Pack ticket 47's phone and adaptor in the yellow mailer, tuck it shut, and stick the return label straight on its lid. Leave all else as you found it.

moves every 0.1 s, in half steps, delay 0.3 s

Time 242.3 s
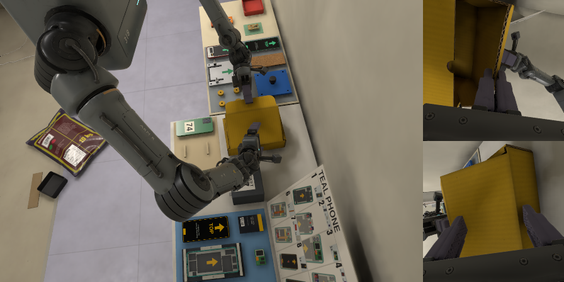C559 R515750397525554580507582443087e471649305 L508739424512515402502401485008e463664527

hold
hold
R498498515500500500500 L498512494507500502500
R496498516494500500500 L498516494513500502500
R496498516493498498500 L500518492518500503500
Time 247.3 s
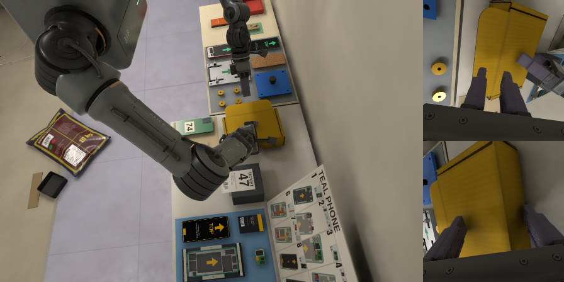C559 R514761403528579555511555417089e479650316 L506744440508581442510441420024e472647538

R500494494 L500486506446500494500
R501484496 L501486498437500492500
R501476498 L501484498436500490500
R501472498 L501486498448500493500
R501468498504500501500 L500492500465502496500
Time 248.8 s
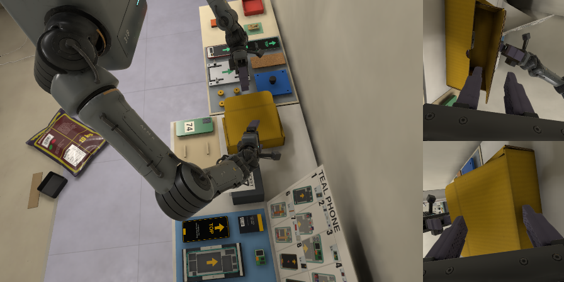C559 R514749399524553582507583445086e471650306 L506738444512529405504404471036e461653540

hold
hold
L501504489498500499500
L501508477493500498500
L501510468493500498500
L501510470496500499500
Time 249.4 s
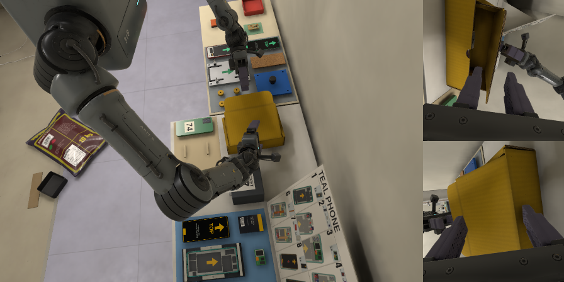C559 R514749399524551582507584446086e470651306 L506738444512529405504404471036e461653540

L503506476
L504504480498498501500
L503504489
L499502496500500500500
hold
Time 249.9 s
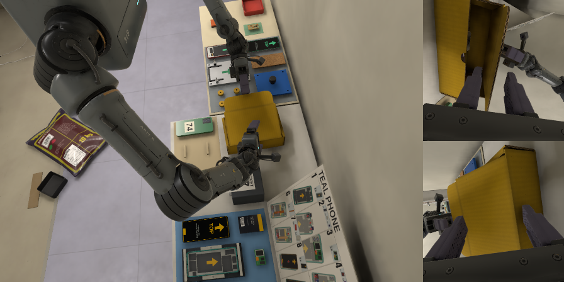C559 R514749399524551582507584446086e470651306 L506740436512525404503403476036e462658535

L500500500500500500464
hold
hold
hold
hold
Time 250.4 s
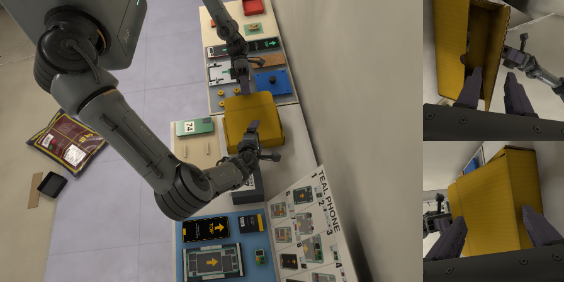C559 R514749399524551582507584446086e470651306 L506741435513524404503403476036e462659534

hold
hold
hold
L501484491513500502500
L504468484524500503500
L504464484526502503500
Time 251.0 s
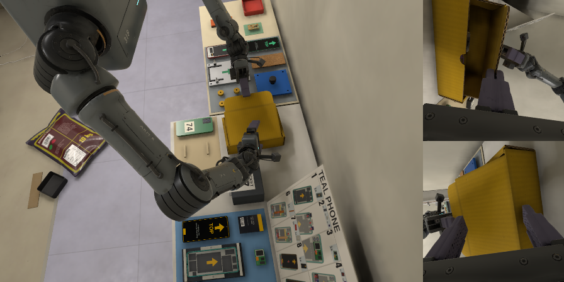C559 R514749399524551582507584446086e470651306 L506741435513524404503403476002e462659534

L504466484524500503500
L501468483520500502500e519470513
L502470480515500502500
L504470478511502503500
L503472474509502501500
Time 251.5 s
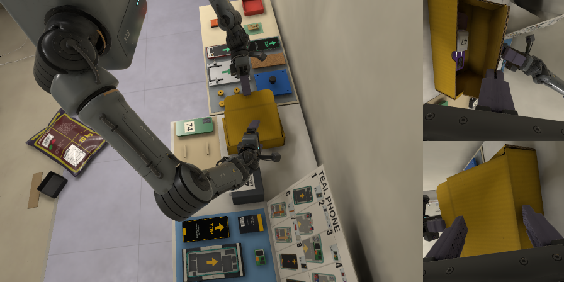C559 R514749399524551582507584446086e470651306 L507734432512542410505409458002e464651539

L503474474509500501500
L503478474
L503486482498500501500
L502496493491500499500
L500506500476500497500
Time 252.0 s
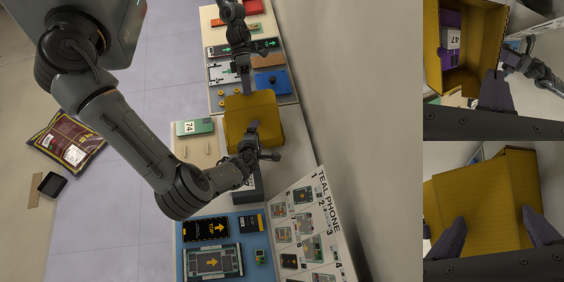C559 R514749399524551582507584446086e470651306 L508726426511553416507415447002e469647539

L499512504463500497500
L498514507461500495500
L497516505463500497500
L499516504463500497500
L499516504465500496500
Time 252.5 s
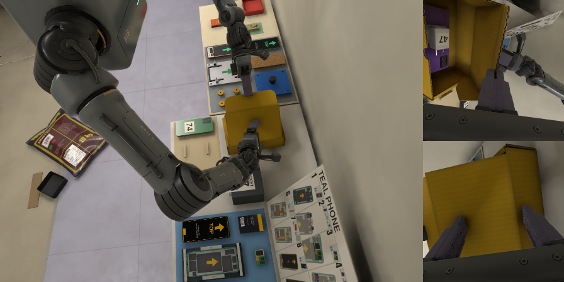C559 R514749399524551582507584446086e470651306 L508726424512540409505408461002e467651538

L499510502479498498500
hold
L500500500498500501500
hold
hold
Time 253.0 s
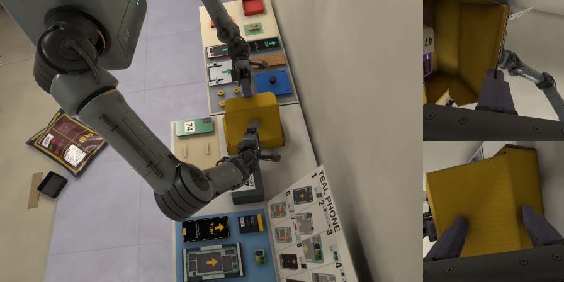C559 R514749399524552582507584445086e470651306 L508730425513511401502401489002e462660532

L501506498491500499508
L499514498487500498500
L499518498491498499500
L499522496496498501500
L500524494500500500500
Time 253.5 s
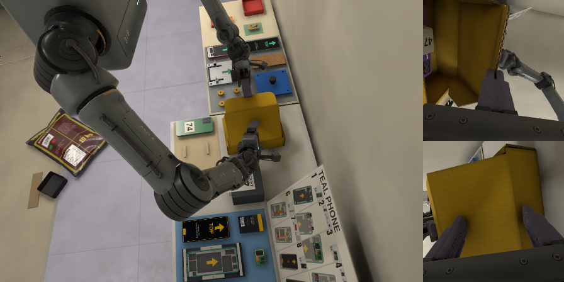C559 R514749399524552582507584445086e470651306 L508730426512508401501400492002e462662531

L501524489
L501524489504500501508
L500524487
L500520487504498501508
L500520487
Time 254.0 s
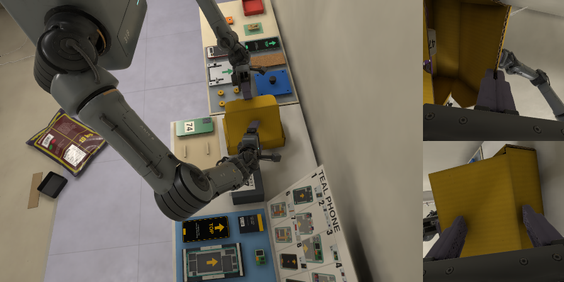C559 R514749399524552582507583445087e470650306 L508734426513501401500400499004e461666526

L499514490502500501508
L500508492
hold
hold
L500508492502500501508
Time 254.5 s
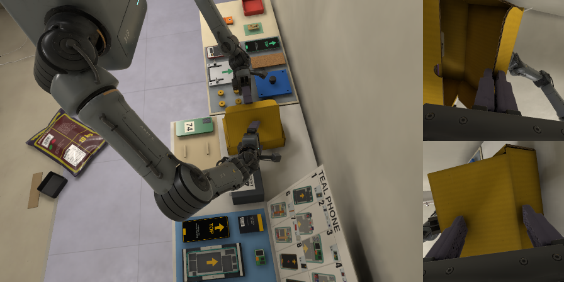C559 R514749398524552582507583445087e470650306 L508738424513502401500400498008e462669522

L501512489
L502512487502500501508
L502512487
L502512487502500499508
L501512489
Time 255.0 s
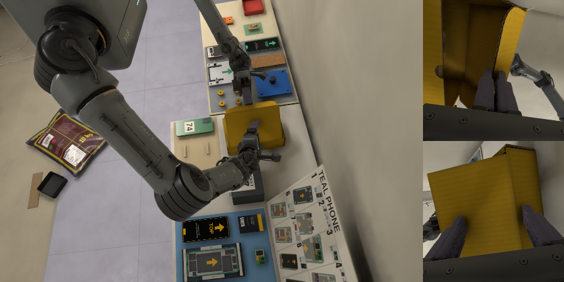C559 R514749398524552582507583445087e470650306 L508739423512502401500400498008e462669521

L501512489502500501508
L500510487
L501508491502498501508
L501506496504498501500
hold
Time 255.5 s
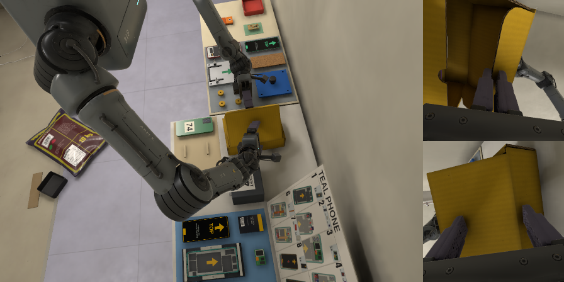C559 R514749399524552582507583445087e470650306 L508742421512502401500400498010e463671518

hold
L499504498502500499500
hold
hold
hold
hold
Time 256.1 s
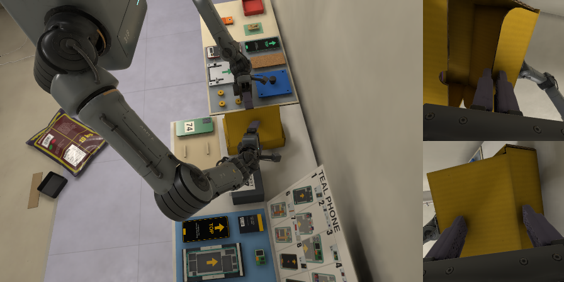C559 R514749399524552582507583445087e470650306 L509742420513503401501400497010e463671517

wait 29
L499502498502500499514
hold
hold
hold
L501502498
R500500506496500499500 L501506498509500501500
R499500509489500499500 L502510499518500503500
R499502509487500500500e516486504 L502512501524500503500
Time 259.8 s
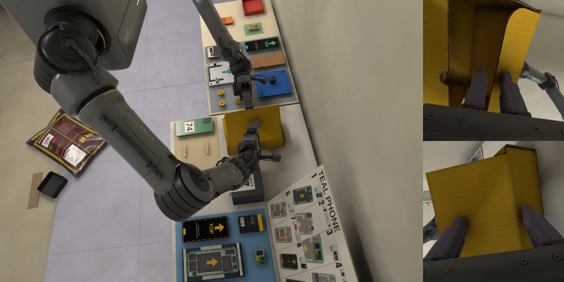C559 R514749399524552582507583445086e470650306 L508743420513503401500400497024e463671517

R499502509487500500500e516488505 L502512501526502503500
R499502509489500499500e512490505 L501510504530500503500
R498502507489500497500 L500510506535500504500
R499502509489500497500 L499512509537500505500
R498502507487498500500 L499512509539500505500
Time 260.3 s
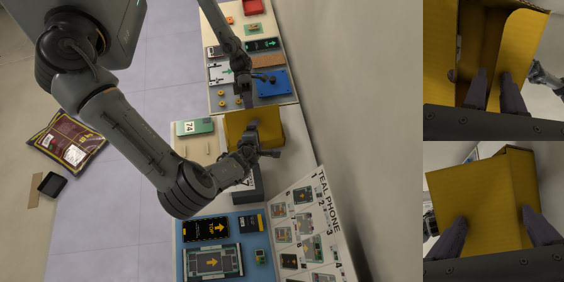C559 R514749399525559577507578438086e473648306 L509745421512519403502402481024e465667522

R498502507487498500500 L499514509539500505500
R500504508487500498500 L498514507537500505500
R499504509485500498500 L498516507535500504500
R499504509485500498500 L498516507535502504500
R499504509484500496500 L500514506530502503500
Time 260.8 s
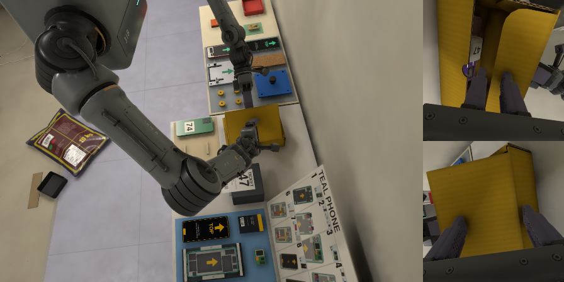C559 R514750401525567570509571430086e476645307 L509748423511550414506414450024e470659528

R498502507484500496500 L499514504526500503500
R498504507485500498500 L499514502522500504500e523494485
R500504508485500500500 L499514502520500502500e523496485
R500508506 L501514502515500502500
R499512504 L499512502509500501500
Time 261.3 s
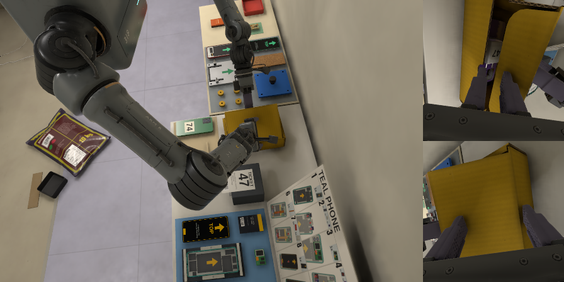C559 R514751402528576559510559420087e479644310 L508752426508573432509432428024e475656527

R499514504 L499508504506500500500
R497516505 L499502509
R497516505 L498492513
R497518505 L496486520
L498488513
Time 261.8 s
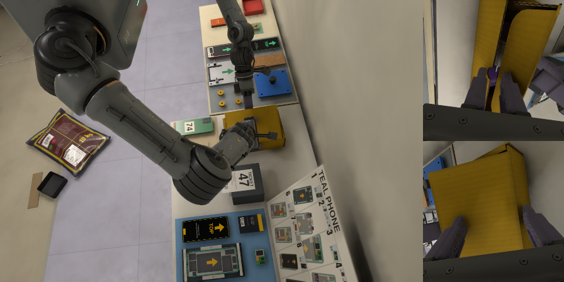C559 R514753402528580553510553416087e481644312 L508755427507581441510441420024e479655525

L499494504
R498504501499500498500
L501500502
hold
hold
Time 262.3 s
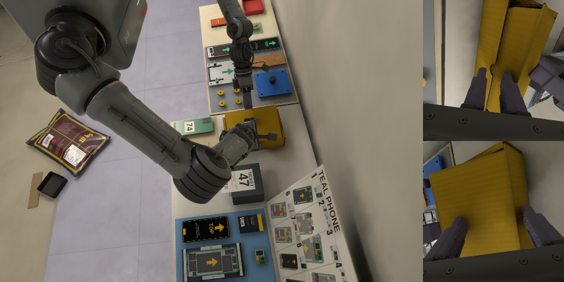C559 R514755403528580554510553416087e481645313 L507753430507581442510441420024e478653528

hold
R499508498 L498494507
R499512498 L498488515
R498516501 L497482524
R498518499 L496476528
R498522499 L495472533
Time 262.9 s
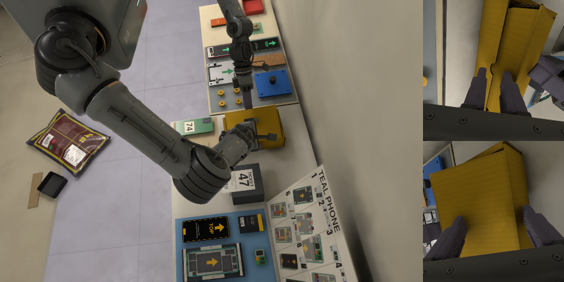C559 R514755403528579554510554416087e480646313 L507752431507581442510441420024e478653528

R499522498 L495474533
R499522498 L495480525
R499520498 L496486516
R499516498 L498492507
R499512498
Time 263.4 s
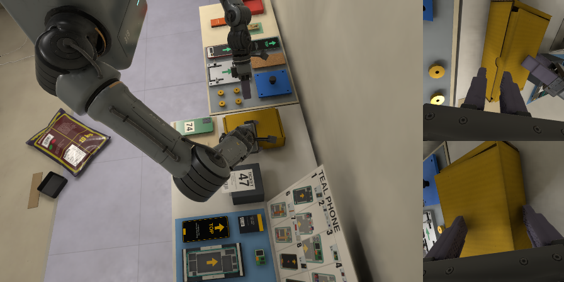C559 R514760403528579554510554416087e480648315 L507745439507581442510441420024e475647536

L500500500
hold
hold
hold
R500486492e508482491 L515500489508498498476
R499462484498502501460 L534500475518498497500
